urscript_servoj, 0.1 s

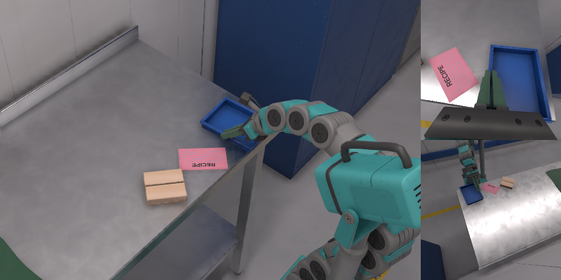R joints 17 -10 1 29 15 18 153, 427 -39 823, 69 6 -72, 8 -100 0, 3. Torso joints 178. Camera -257 958 2077, 41 -55 -73, -77 -64 5
servoj([0.3023, -0.1665, 0.0256, 0.5051, 0.2672, 0.3063, 2.6783])
rq_move(244)
set_torso([0.178])

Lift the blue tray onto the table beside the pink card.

servoj([0.3026, -0.1668, 0.0265, 0.5058, 0.2666, 0.3053, 2.6773])
rq_move(178)
